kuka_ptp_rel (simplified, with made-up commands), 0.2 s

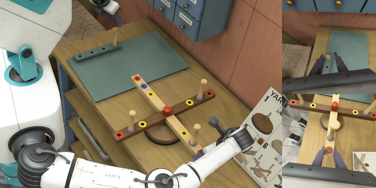R joints 78 29 -77 48 -76 86 -85, 594 -183 889, -9 45 -89, 98 20 0, 36. L joints 73 81 -68 101 -114 76 50, 515 530 973, 43 24 -87, 49 -87 0, 44. Torso joints 356. Base. Camera 49 -795 2002, 29 62 -73, 93 -36 7

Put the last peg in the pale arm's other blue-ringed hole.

R: PTP_REL {A1 0.00, A2 -0.05, A3 -0.01, A4 -0.08, A5 0.00, A6 0.01, A7 -0.03}
R: GRIP(0.0)
L: PTP_REL {A1 -0.81, A2 -0.46, A3 -0.45, A4 -1.28, A5 -1.11, A6 -0.24, A7 1.98}
